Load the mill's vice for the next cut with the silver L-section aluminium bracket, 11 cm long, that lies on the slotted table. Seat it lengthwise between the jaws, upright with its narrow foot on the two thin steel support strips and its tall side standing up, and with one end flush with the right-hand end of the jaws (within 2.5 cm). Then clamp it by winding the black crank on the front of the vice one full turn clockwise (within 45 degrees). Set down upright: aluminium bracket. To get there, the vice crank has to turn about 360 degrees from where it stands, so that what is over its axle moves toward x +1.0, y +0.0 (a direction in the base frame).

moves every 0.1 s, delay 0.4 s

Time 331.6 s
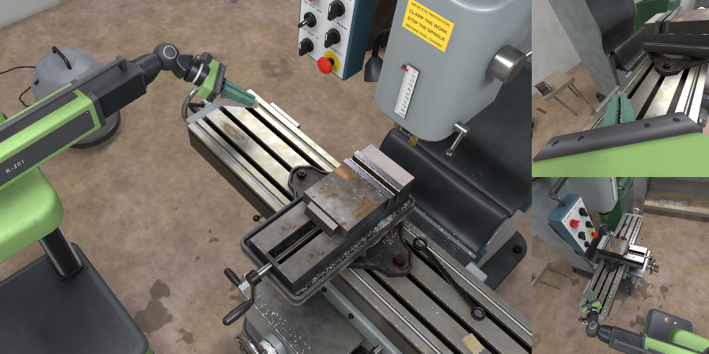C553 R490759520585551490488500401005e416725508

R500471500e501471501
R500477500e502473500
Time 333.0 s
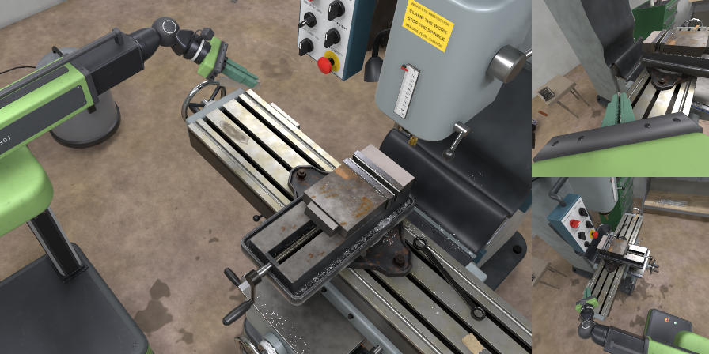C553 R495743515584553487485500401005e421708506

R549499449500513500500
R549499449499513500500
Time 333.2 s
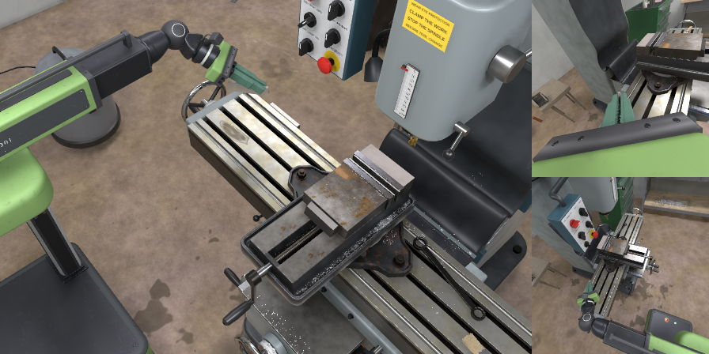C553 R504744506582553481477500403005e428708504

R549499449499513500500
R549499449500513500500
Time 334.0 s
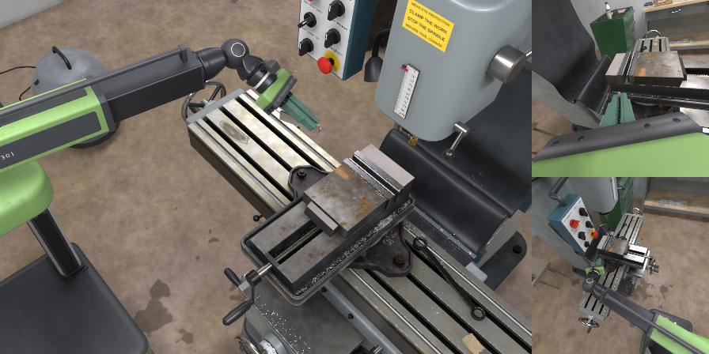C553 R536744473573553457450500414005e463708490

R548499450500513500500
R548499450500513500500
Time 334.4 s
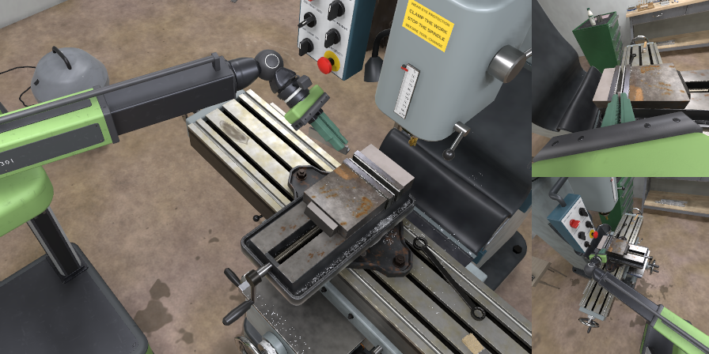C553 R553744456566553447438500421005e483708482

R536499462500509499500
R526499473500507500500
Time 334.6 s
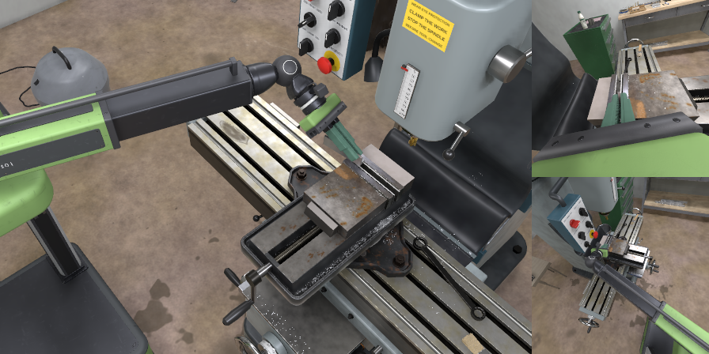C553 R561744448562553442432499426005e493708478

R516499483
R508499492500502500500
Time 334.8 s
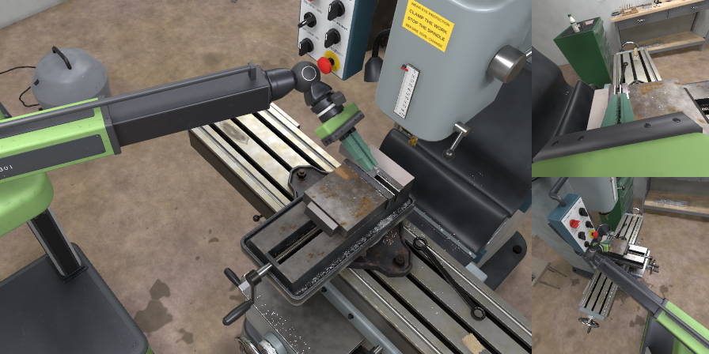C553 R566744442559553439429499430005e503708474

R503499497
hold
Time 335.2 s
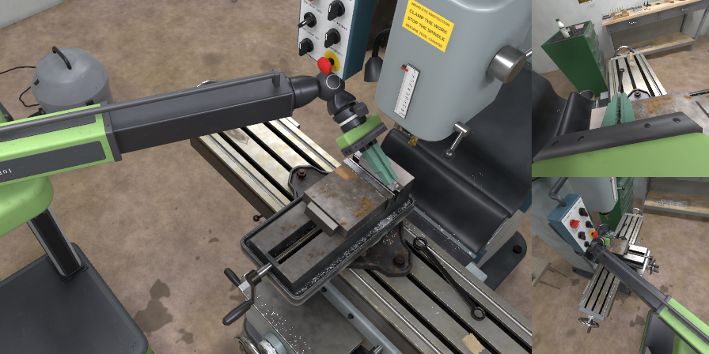C553 R573744435555553436424499434005e512708470

R500500500
R500501500
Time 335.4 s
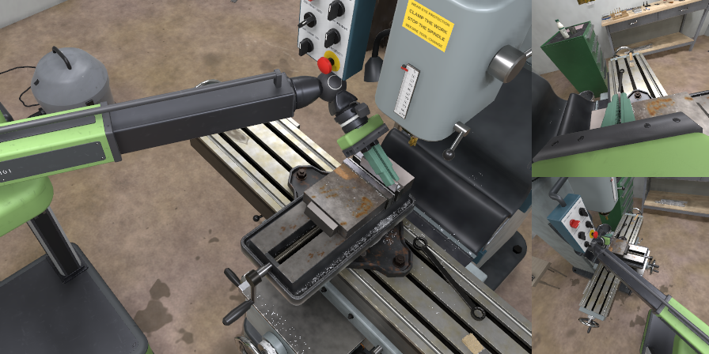C553 R573743435555553436424500435005e512708470

R500502500
R500503500
R500504500e500505501
R500505500e500506501
R500506500e500507501
R500506500e500507501
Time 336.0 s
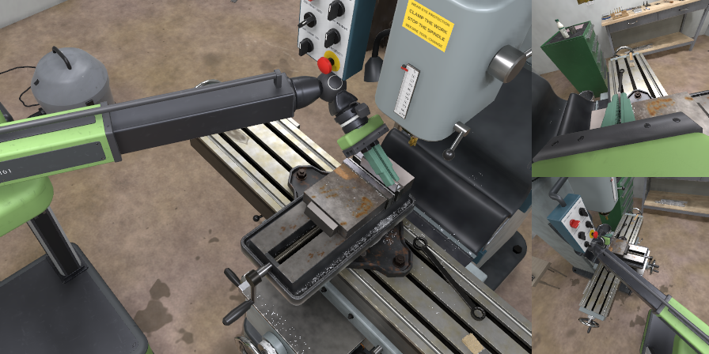C553 R573744435555553436424500435005e512708470

R500505500e500506500
R500504500e500505500
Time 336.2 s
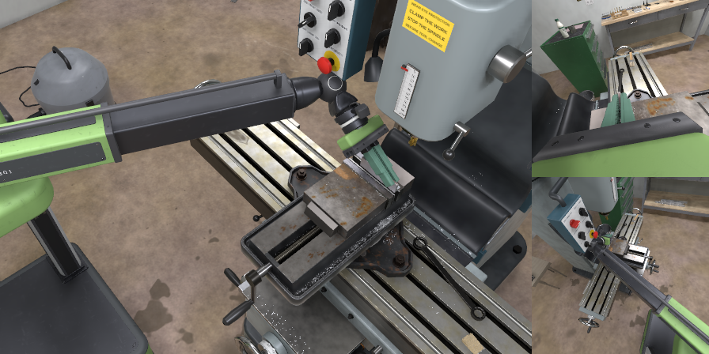C553 R573744435555553436424500435005e513709470

R500503500e500504500
R500503500e500503500
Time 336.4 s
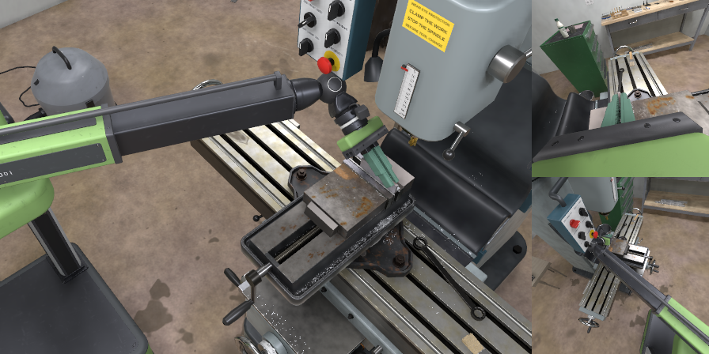C553 R573746435555553436424500435005e512710470

hold
hold
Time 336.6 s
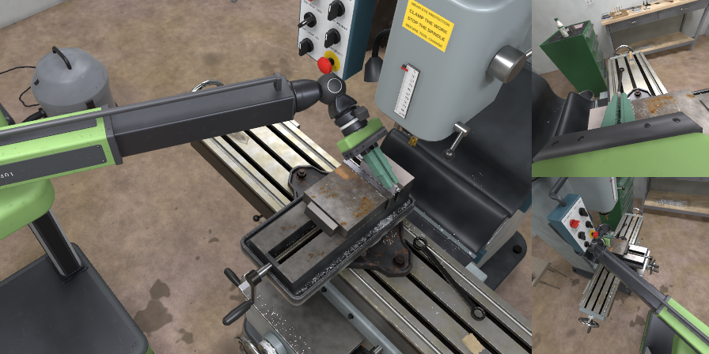C553 R573746435555553436424500435005e512711470

R501500500
hold
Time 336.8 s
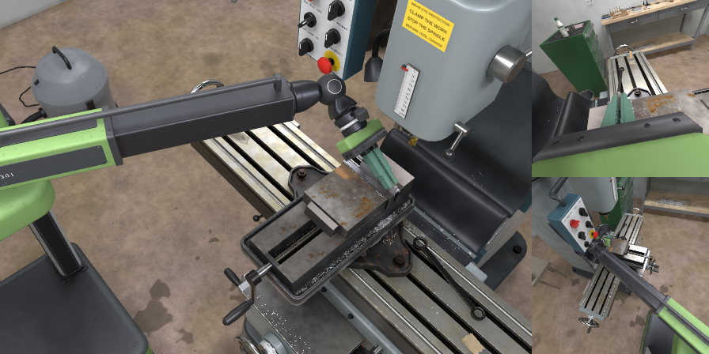C553 R573747435555553436424500435005e512711470

hold
hold
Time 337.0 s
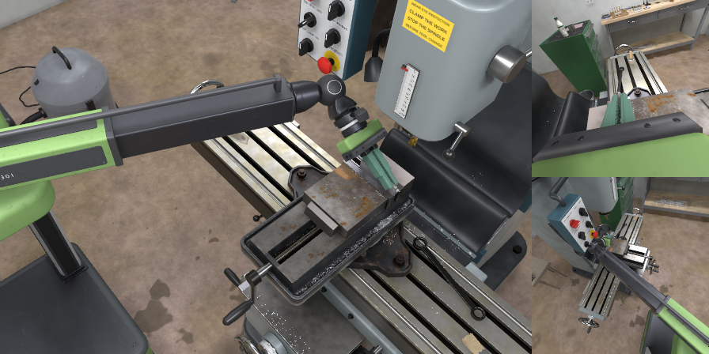C553 R573747435555553436424500435005e512712470

hold
hold
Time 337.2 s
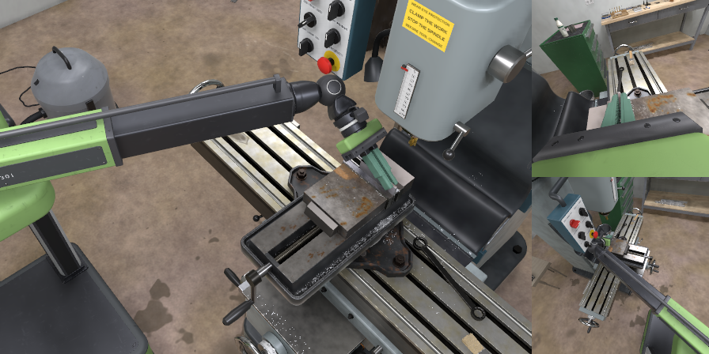C553 R573747435555553436424500434005e512712470

hold
hold
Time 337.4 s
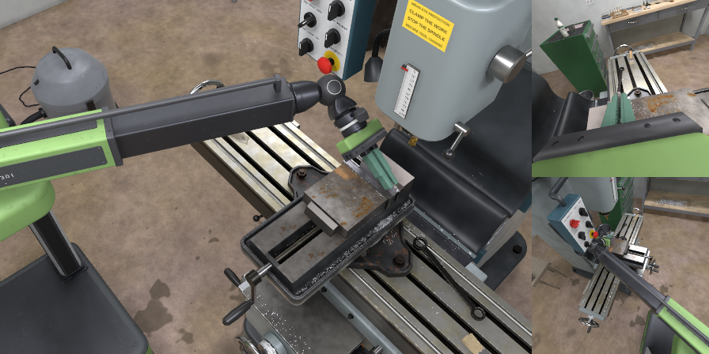C553 R574747435556553436424500435005e513712470

hold
hold
R500500500500500500525
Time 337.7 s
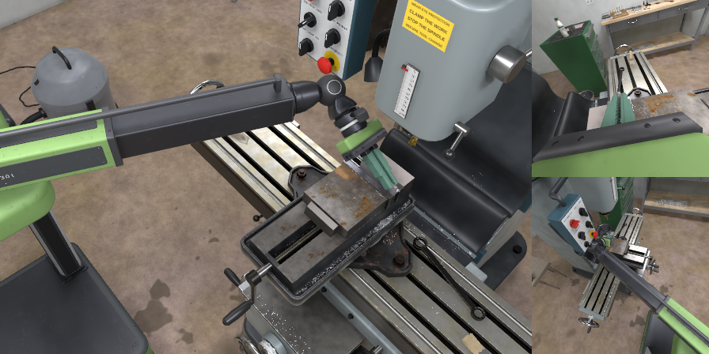C553 R574747435555553436424500435005e513712470

hold
hold
hold
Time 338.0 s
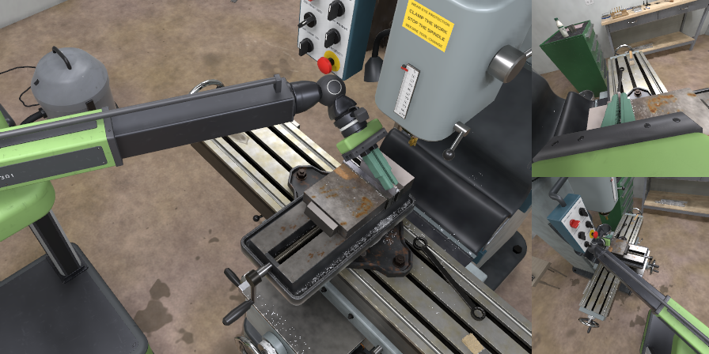C553 R574747435555553436424500435005e513712470

hold
R498496502498500499500
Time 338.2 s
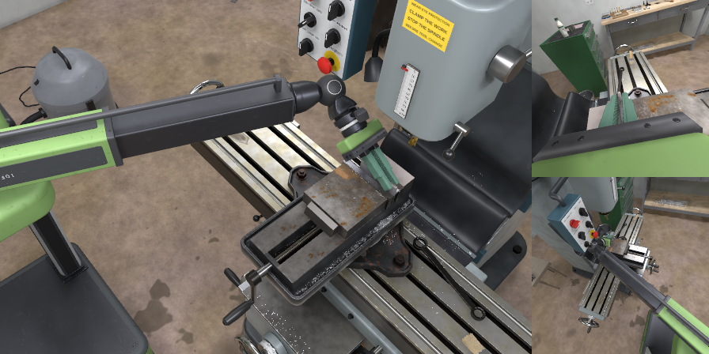C553 R574747435556553436424500435030e512712470

R495489505496500497500
R487478510493498493500
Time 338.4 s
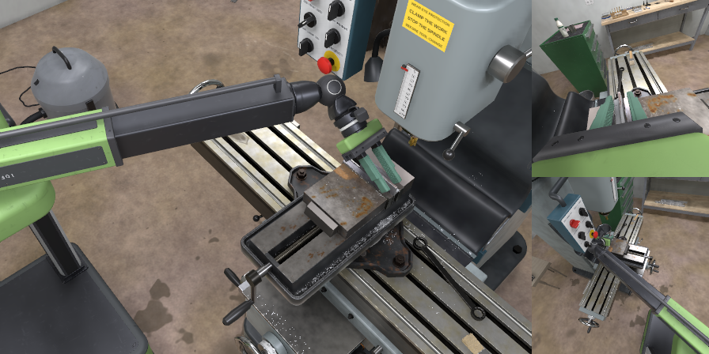C553 R574747435556553436424500435030e512712470

R480469512490496489505
R470470504493491488500
R464478494497485488505
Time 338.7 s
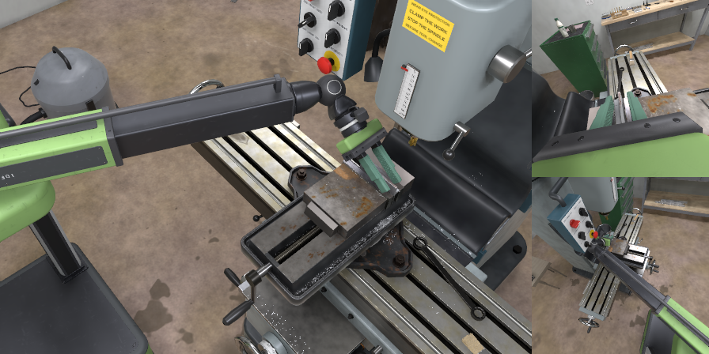C553 R573746435556552435424500435030e512712471

R460488484502480491500
R459495478505478493504
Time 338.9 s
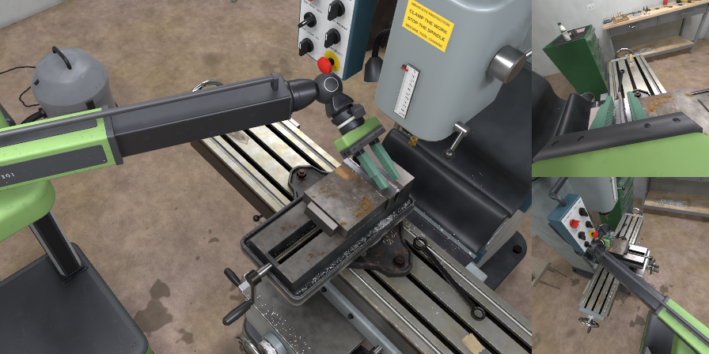C553 R570742437560545434426500433034e506712474

R460501476507477496500
R461504474508477497504
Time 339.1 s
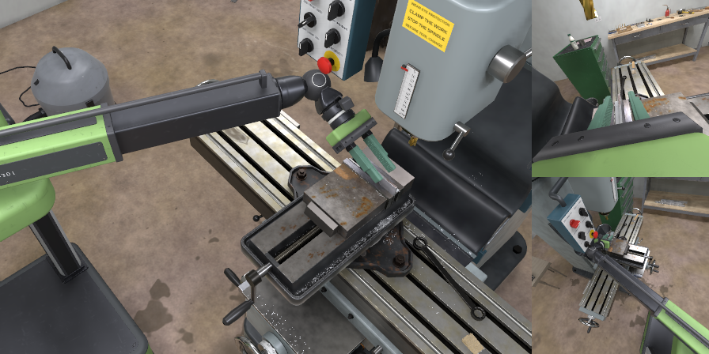C553 R566738438565540435429502430040e496712471

R460506473509477499500
R460506473510477500500
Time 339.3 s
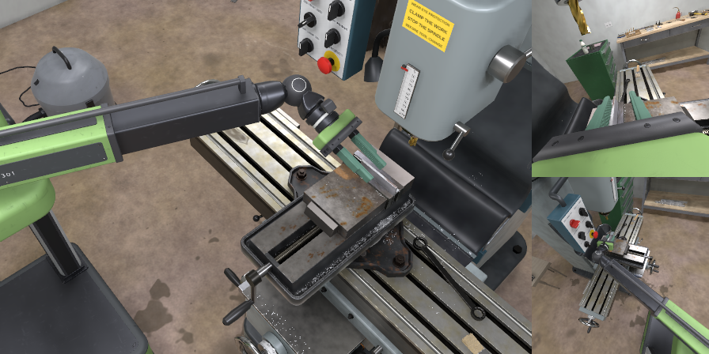C553 R560736435574537444438507422044e483712462

R459507472510477501500
R459507471510477501504
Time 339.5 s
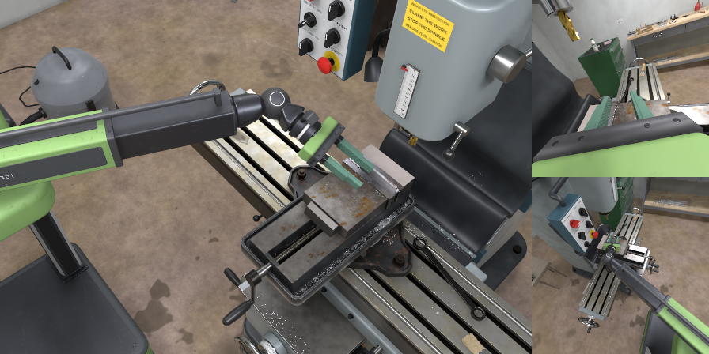C553 R553737431581537456448511415048e472712451

R459506469509477502500
R459506468509478502500
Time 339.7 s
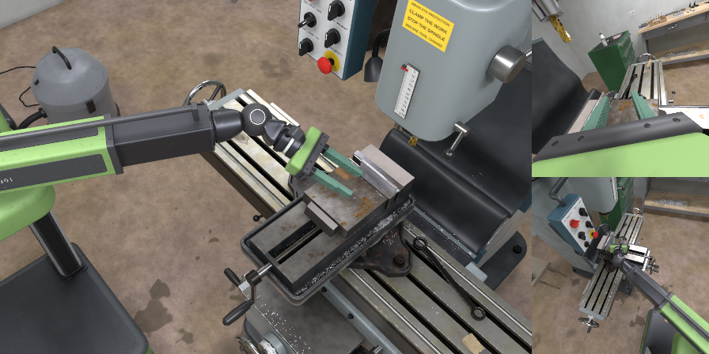C553 R547738426587539469460516410047e462712439

R459506468509478503500
R458506468509478504500
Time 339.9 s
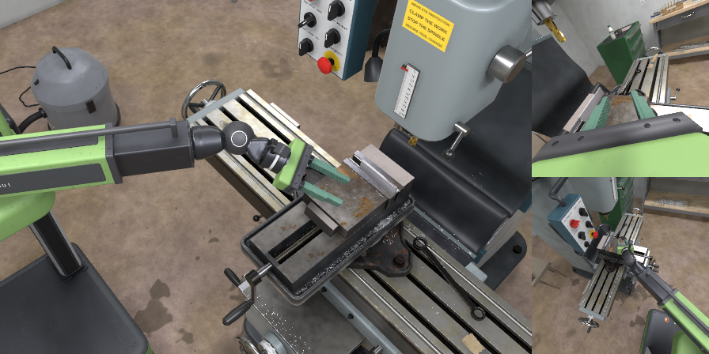C553 R538740421590542486475522406051e453712427

R457507468509477505500
R456506467508476505503
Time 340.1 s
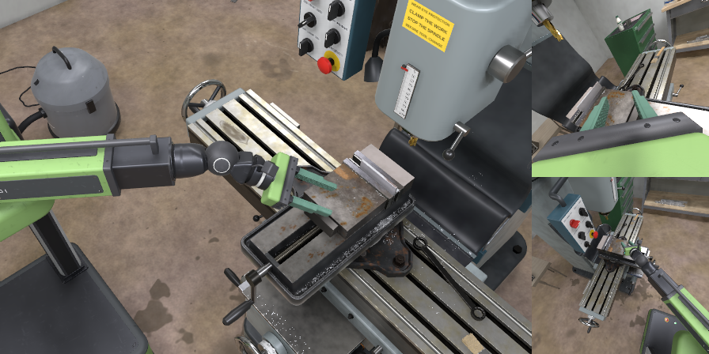C553 R531741415590543499487526404051e446712415

R455506466508475506500
R454506465507475507500
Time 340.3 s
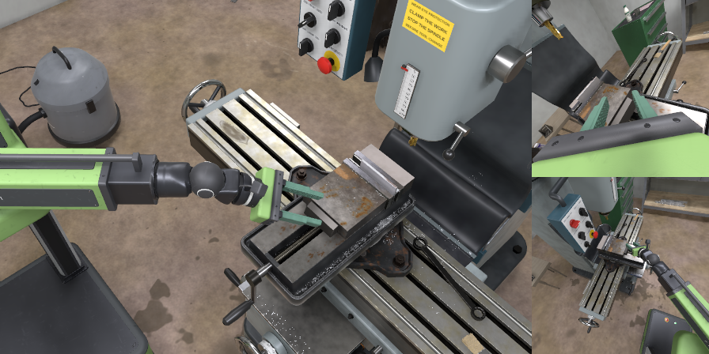C553 R526742411589545509495530405051e440712403

R453507464507476508500
R452508463506476509500
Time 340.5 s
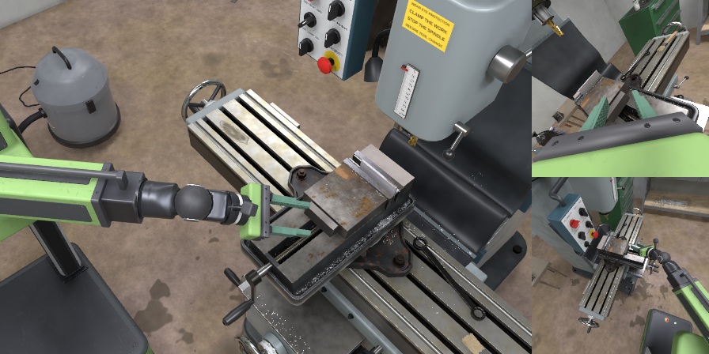C553 R519743405586546522505535406051e436712391

R452509462505476510500
R451509461504476510500
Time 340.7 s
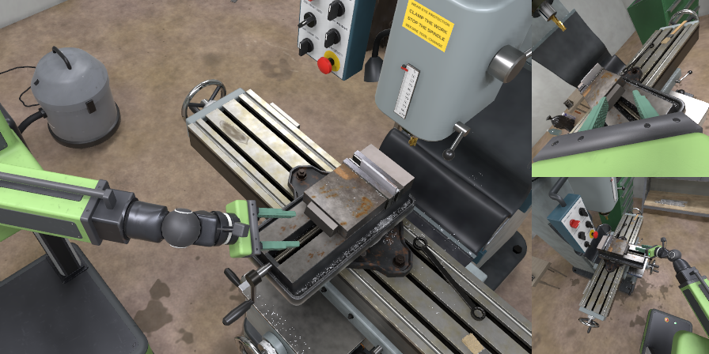C553 R512744400581548535517539409054e433712379

R450510460503476511500
R449510459503476511500
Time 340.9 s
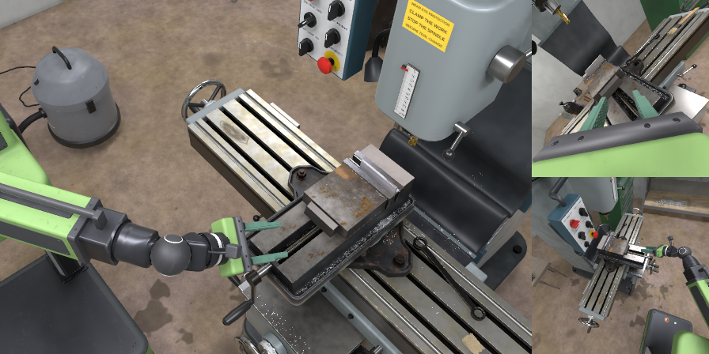C553 R502745392571549550529544415054e431712368

R451509460502477511500
R456508463501479510500
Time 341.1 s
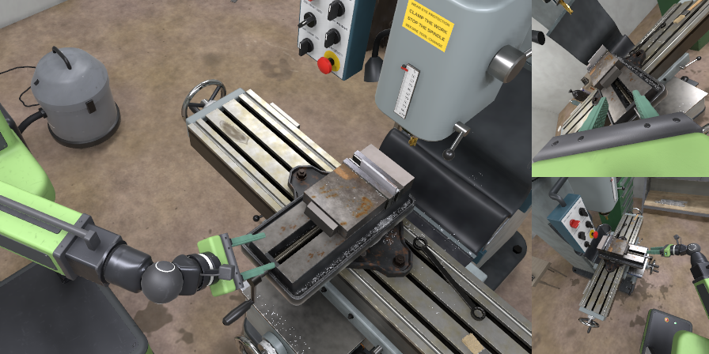C553 R494746386562551560538547420054e431712357

R466507472500484508500
R477505481500489506500
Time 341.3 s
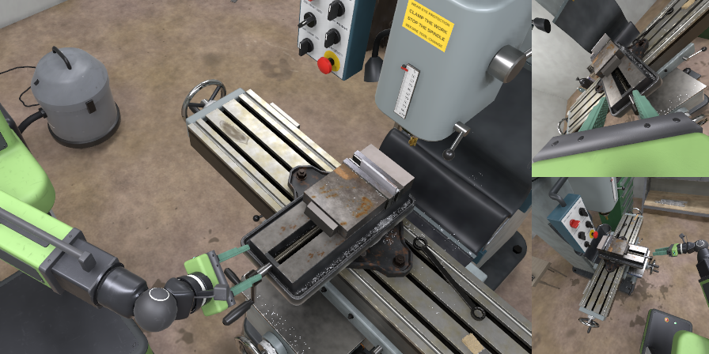C553 R488747381554553566543550425054e431712346

hold
R494502496500497503500
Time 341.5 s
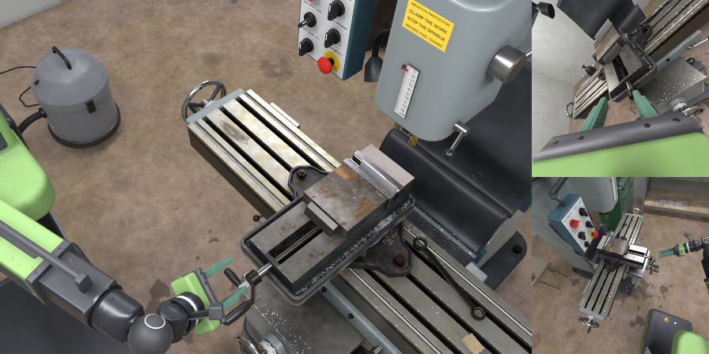C553 R480748374543554572550553431054e431712337

hold
hold
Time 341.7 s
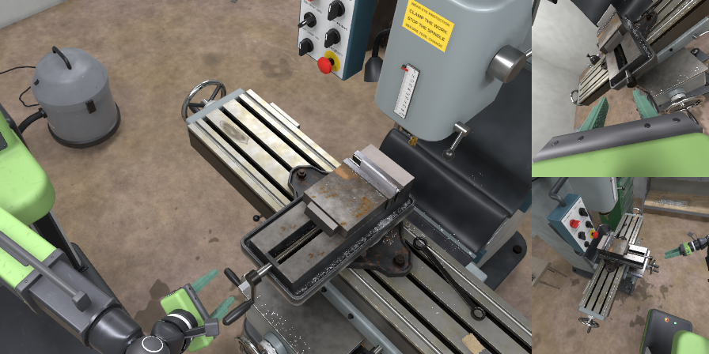C553 R475749369534556576553555436054e432712333

hold
hold
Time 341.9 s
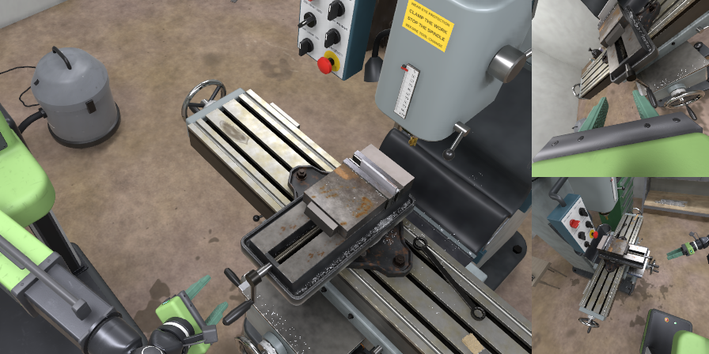C553 R473749368531556577554556437054e432712331

R500503500
R500507500e501507500
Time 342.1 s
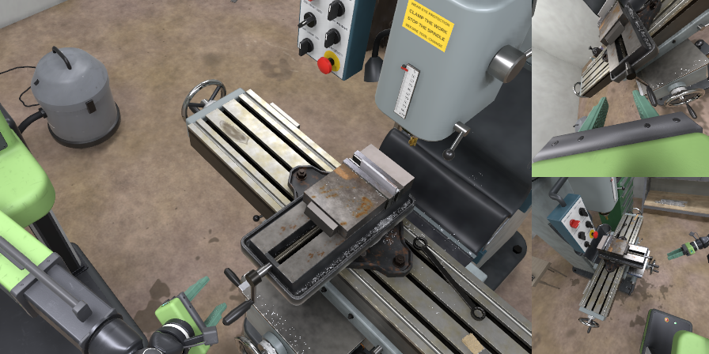C553 R473749368530556577554556438054e433712331

R501514500e501514500
R501521500e501521500
R500528499e501526500
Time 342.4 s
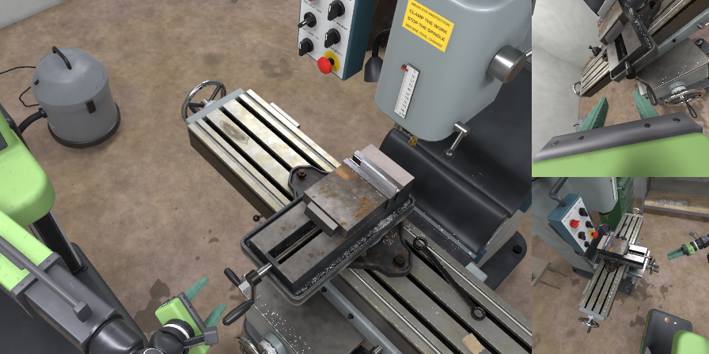C553 R473750368530557577554557438054e433712331

R500534499e501529502
R500536500e501529502
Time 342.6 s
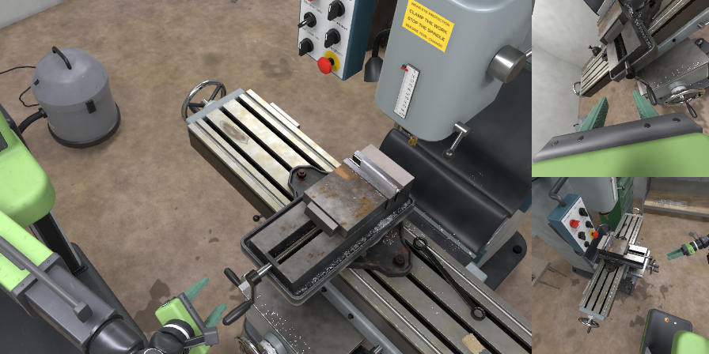C553 R473751368529557577554557438054e433713331

R500534500e501529502
R500534500e501529501
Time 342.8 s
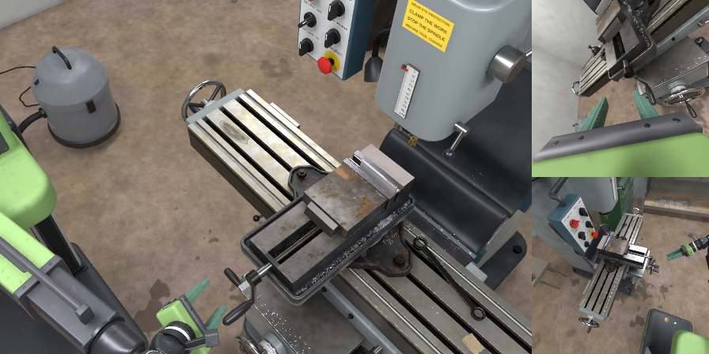C553 R473754368529557577554557438054e433718331

R500532500e500529500
R500533500e501529501
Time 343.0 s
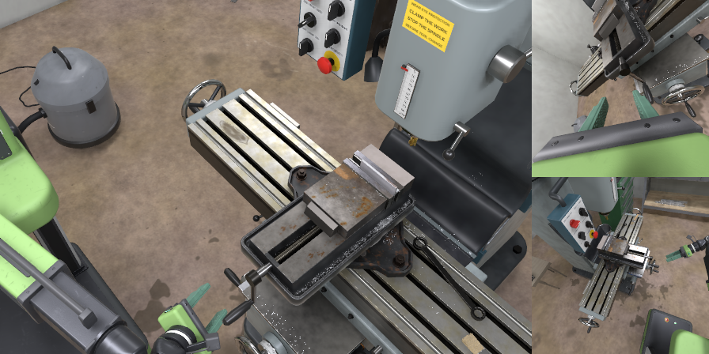C553 R473760368529557576554556437054e433723331

R500532500e500529500
R500533500e500529500
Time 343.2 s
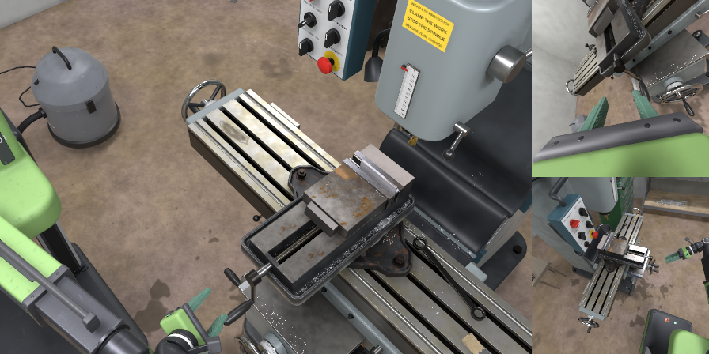C553 R473765368529558576554556437054e433728331

R500532500e500529500
R500532500e500529500
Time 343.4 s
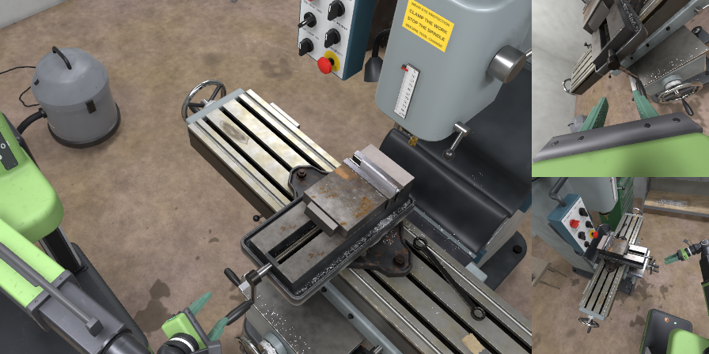C553 R473771368529558576554556437054e433733332

R500532500e500529500
R500532499e500529500
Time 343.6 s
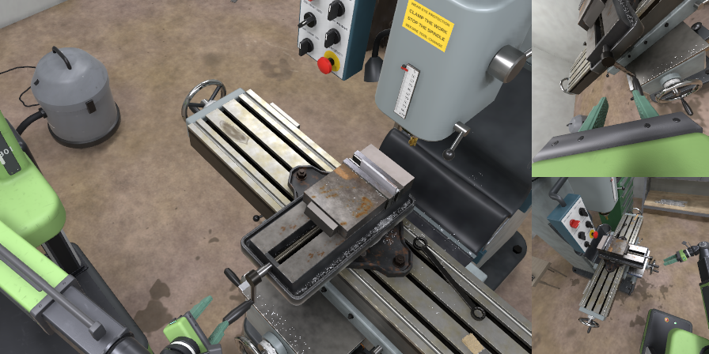C553 R473776368529558576554556437054e433738332

R500532499e500529500
R500529500e500529499
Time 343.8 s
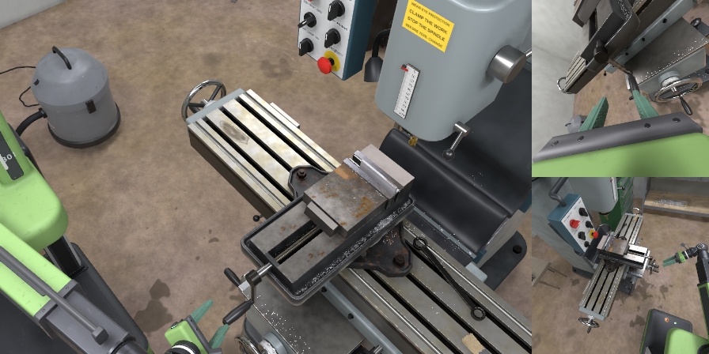C553 R473780368529558576554556437054e433743332

R500524500e499528498
R500517500e500520498
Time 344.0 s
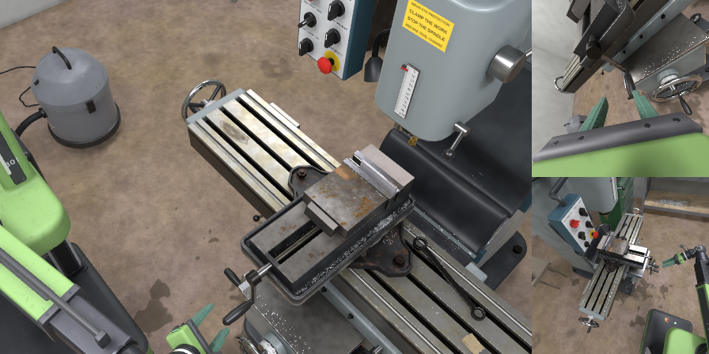C553 R473786368529558576554556437054e433748332

hold
hold
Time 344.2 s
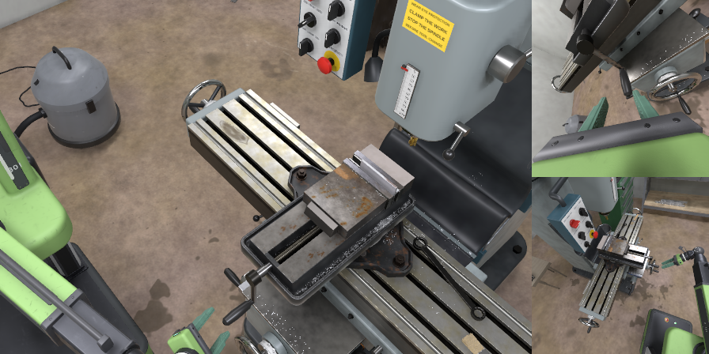C553 R473790368529558576554556437054e433753331

hold
R504503505498499500500
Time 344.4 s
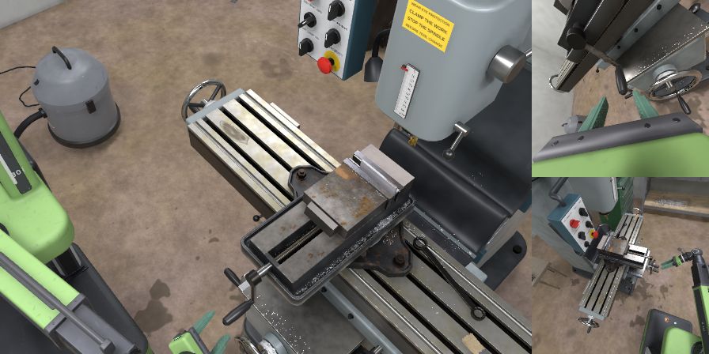C553 R473795368529557577554556438054e433757331

R510506511496499499497
R518509520494498499500
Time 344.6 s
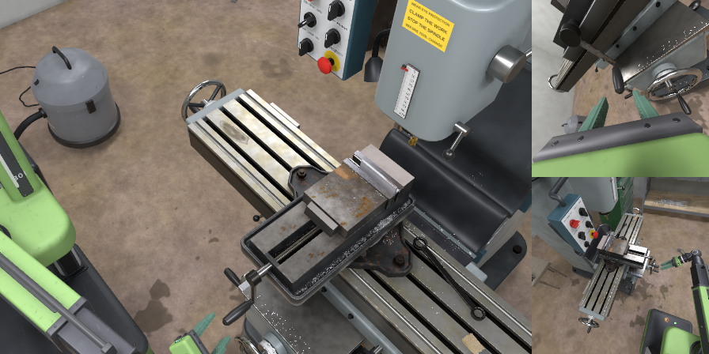C553 R473796368530557577554557438054e433758331

R523512526493498499495
R526512529492497499500
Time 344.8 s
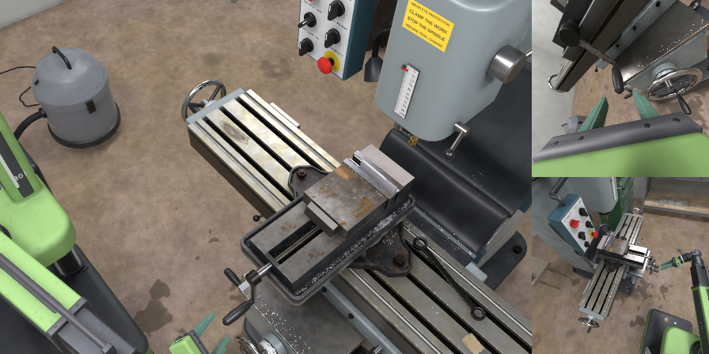C553 R473796368529557577554556438054e433758331

R524511528493498499496
R519508521495498500500
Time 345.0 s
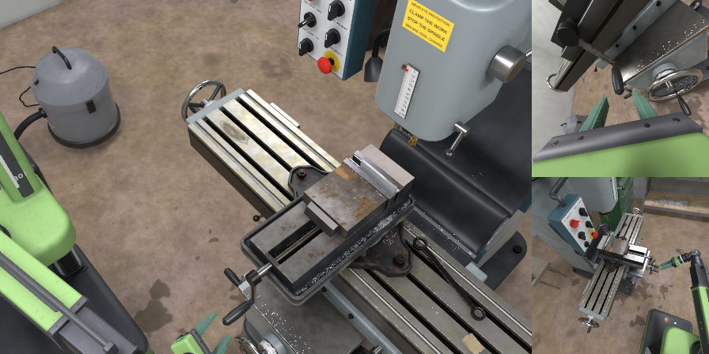C553 R475797370529558576555555437051e435758334

R512505513497499500500
R506503507
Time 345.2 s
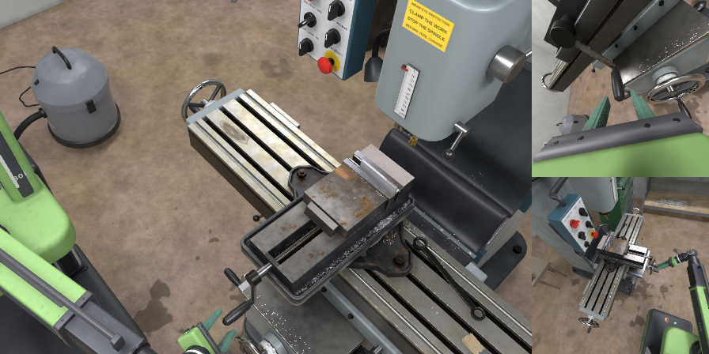C553 R479799374528561574556552435046e440758340

hold
R501500501
